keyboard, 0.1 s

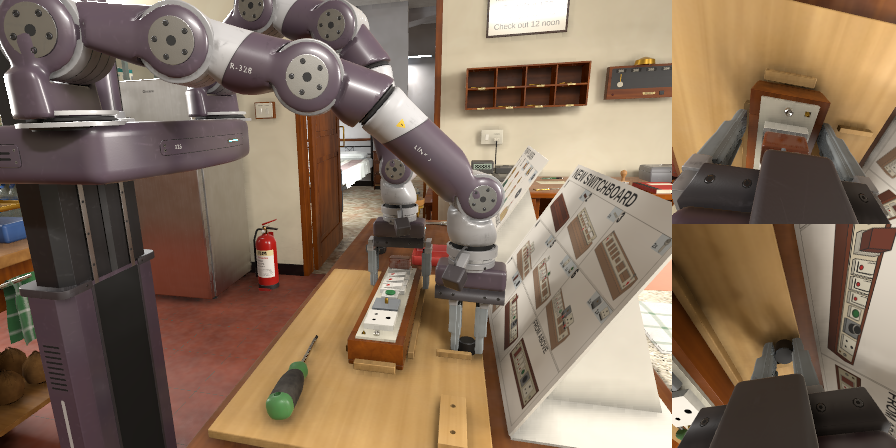R 187 334 584, -1 100 -1, 94 1 -34, 23. L 116 317 801, 0 100 0, 96 0 -27, 92. Base. Camera 363, -1 24 97, 100 3 0

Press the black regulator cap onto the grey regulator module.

R> x23 L> r11 w1
